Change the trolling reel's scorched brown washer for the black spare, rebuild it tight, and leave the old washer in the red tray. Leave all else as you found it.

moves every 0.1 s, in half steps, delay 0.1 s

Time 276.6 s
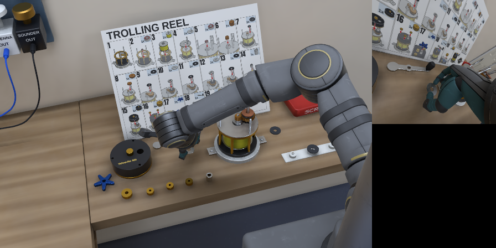C544 R491703431493600504551500586014t514521591i514556592m505538552e553621401

R502532500
hold
hold
hold
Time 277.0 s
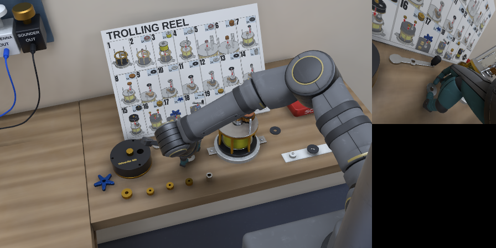C544 R491708431493600504551500586014t514521591i514556592m505538552e552623401

hold
Rt500503499i501496499
Rt500499500i500499500
Ri500501500
Rt500498500i500502500
Rt500497500i500503500
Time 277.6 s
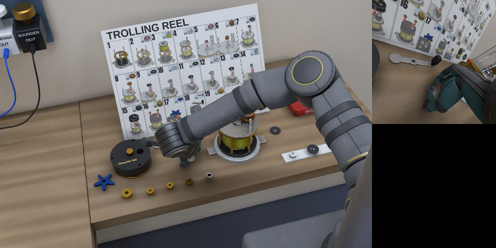C544 R491708431493600504551500586015t514520591i514556592m505538552e552623401

Rt499493500i499508499m500499504
Rm500498506
Rm500499506
Rt500499500m500500505
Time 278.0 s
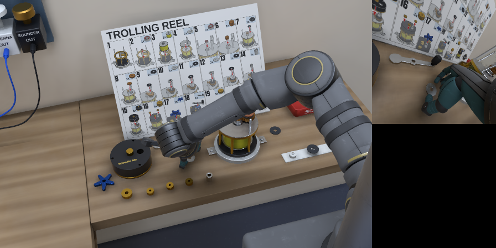C544 R491708431493600504551500586024t513514591i513564591m505536557e552623401

Ri500501500m500500504
R500492500m500500503
R500478500m500500502
R502454500
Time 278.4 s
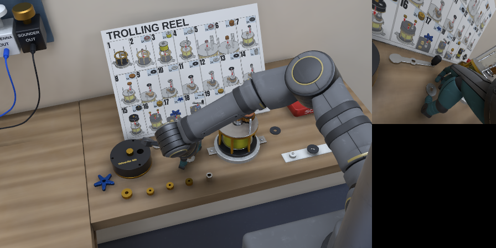C544 R491707431493600504551500586025t513513591i513565591m505536561e552622401

R504430501e519466495
R509406503e527454492
R511388504e530446487
R513378504e532438481
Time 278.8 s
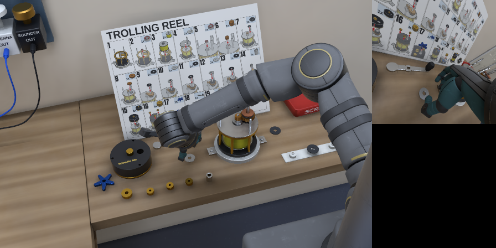C544 R491698431492600504551500586025t513513591i513565591m505536562e555617400

R512374502e531438477
R512374502e531442475
R515374504e531446475
R534388511e543452475
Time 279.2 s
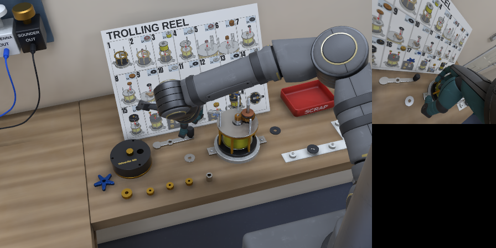C544 R493674431492600504551500586025t513513591i513565591m505536562e562605396

R565412518e563456474
R593444524e583462473
R612472530e595470472
R620490532e597480469
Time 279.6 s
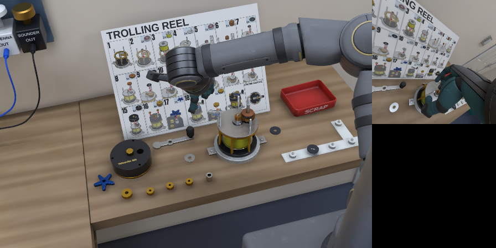C544 R504660434492600504551500586025t513513591i513565591m505536562e574598391

R622498532e596486467
R607498528e582492467
R584500522e563496472
R553500514
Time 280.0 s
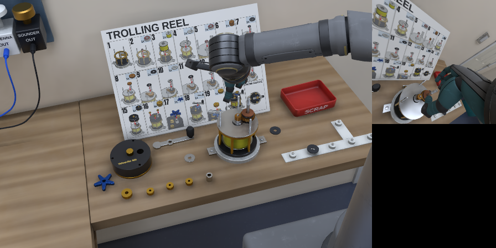C544 R522660439492600504551500586025t513513591i513565591m505536562e586596387

R527500508
hold
hold
hold
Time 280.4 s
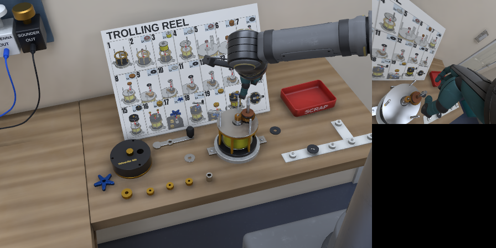C544 R528660440492600504551500586025t513513591i513565591m505536562e591596384

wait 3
R500516502
R502534502
R502560502
R502576502e494524525
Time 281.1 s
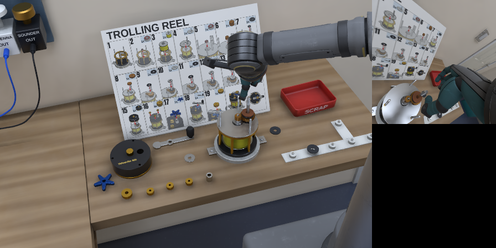C544 R529663441493600504551500586025t513513591i513565591m505536562e591597386

R500580500e492528527
R500574500e492530527
R500556500
R500538500
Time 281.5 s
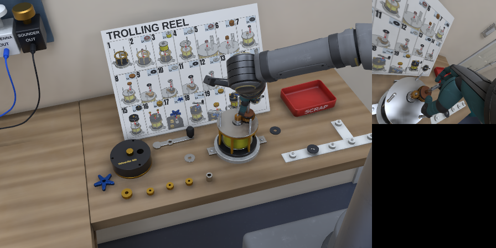C544 R528675441493600504551500586025t513513591i513565591m505536562e590600389

R502520500
hold
hold
Rt500503499i500497500
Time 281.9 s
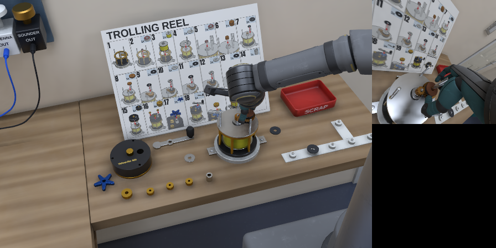C544 R529680441493600504551500586025t513513591i513565591m505536562e589602391

Rt500505499i500495500
hold
Ri501495500
Rt501502500i501495500
Ri501495500
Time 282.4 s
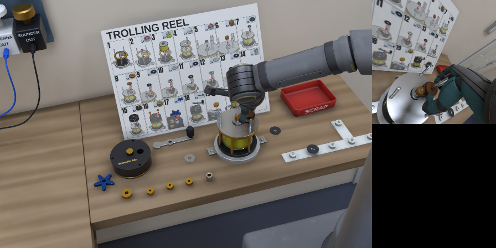C544 R529680441493600504551500586017t513518590i514559591m505536562e589602391

Rt501502500i500500501
Rt500503500i499501500
Rt499500500i500498499
Rt500501499i501495498m500500499
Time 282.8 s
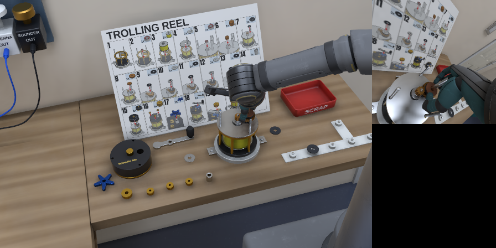C544 R529680441493600504551500586015t514520590i514558592m505536562e589602391

Rt500502499i501494498m500500497
hold
Rt500504499m500500497
Rt500503499i500496499m500500497
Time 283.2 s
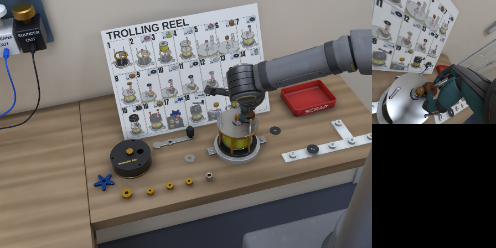C544 R529680441493600504551500586015t514520590i514557591m505536559e589602391

Rt500502499
Rm500500498
hold
hold
R500488502
